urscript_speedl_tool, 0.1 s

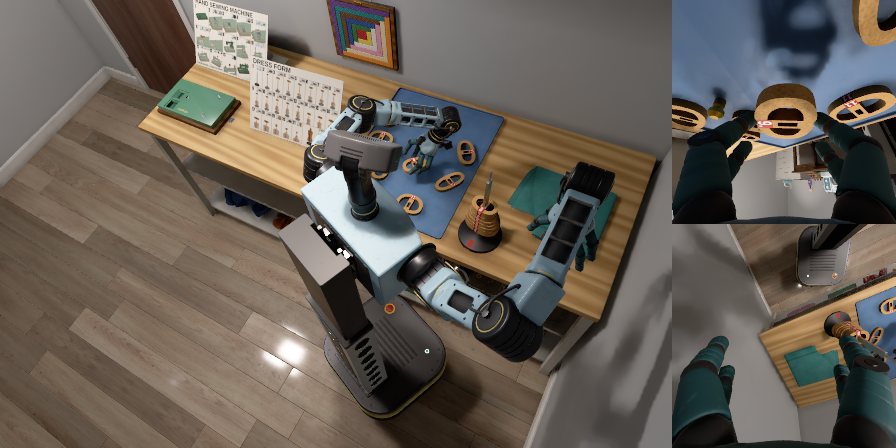R 337 1013 513, 0 100 0, -59 0 80, 112, tips 19 -66 131, 19 66 131, -19 66 131, -19 -66 131. L 47 1421 1077, -57 81 -9, 16 0 -99, 54, tips 18 37 131, 19 -34 132, -19 -44 131, -19 45 131. Base. Camera 1504, -14 85 51, 99 16 0

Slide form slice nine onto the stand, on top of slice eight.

speedl(in_tool([0.000, 0.000, 0.000, 0.00, 0.00, 0.00]), a=5) # right
rq_move(0) # right
set_thumb([0.000, 0.000, 0.000]) # right
set_index([0.000, 0.000, 0.000]) # right
set_middle([0.000, 0.000, 0.000]) # right
set_ring([0.000, 0.000, 0.000]) # right
speedl(in_tool([-0.082, 0.139, -0.181, -0.68, -0.01, -0.92]), a=5) # left
rq_move(164) # left
set_thumb([0.000, 0.000, 0.000]) # left
set_index([0.000, 0.000, 0.000]) # left
set_middle([0.000, 0.000, 0.000]) # left
set_ring([0.000, 0.000, 0.000]) # left
set_base([0.000, 0.000, 0.00])
